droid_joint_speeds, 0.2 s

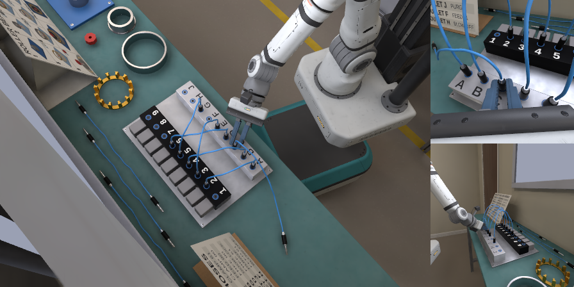R joints -1 10 141 110 37 -145, 505 135 71, 56 57 -60, 71 -70 -1, 13. Torso joints 412. Base. Camera 760 547 1195, -16 -35 -92, -93 37 2

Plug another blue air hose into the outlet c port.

[0.00, 0.00, -0.01, -0.01, 0.00, 0.01, 0.76, 0.001, 0.000, 0.000, 0.00]
